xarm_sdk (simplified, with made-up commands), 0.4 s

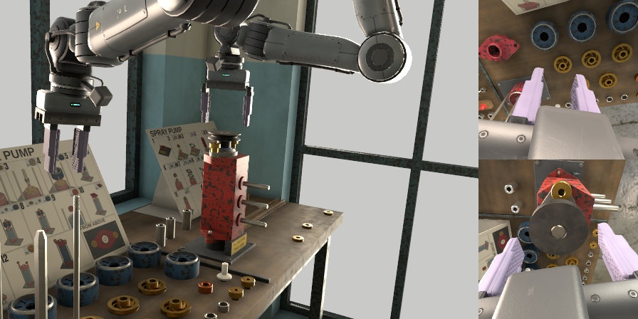R 269 -160 336, 0 0 -100, -83 -56 -1, 92. L 200 275 276, 6 7 -100, -7 -99 -7, 36. Base. Camera -564 612 452, 70 -69 -18, -70 -72 7
right.set_servo_cartesian([268.6, -160.3, 336.3, -179.7, -0.1, -55.9])
right.set_gripper_position(836)
left.set_servo_cartesian([199.8, 275.5, 276.4, -175.8, -2.9, -4.2])
left.set_gripper_position(326)
base.move(0.0, 0.0, 0.0)

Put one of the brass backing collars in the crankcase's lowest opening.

right.set_servo_cartesian([269.0, -160.1, 351.1, -179.8, -0.1, -55.9])
left.set_servo_cartesian([199.8, 275.4, 276.4, -175.8, -2.9, -4.2])
base.move(0.0, -0.1, 0.0)
